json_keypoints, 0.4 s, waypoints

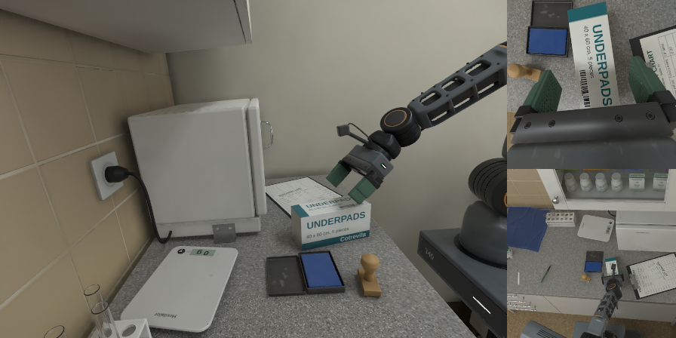R 421 -26 1042, 72 15 -68, 22 -98 2, 94. Camera 611 549 1292, 4 -95 -31, -100 -2 -9
{"arm": {"points": [335.4, -44.0, 1124.1, 409.0, 29.3, 1041.4, 433.9, -81.7, 1043.4]}}

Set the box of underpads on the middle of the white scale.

{"arm": {"points": [354.4, -42.4, 1093.8, 427.3, 32.2, 1011.6, 453.0, -78.7, 1012.5]}}
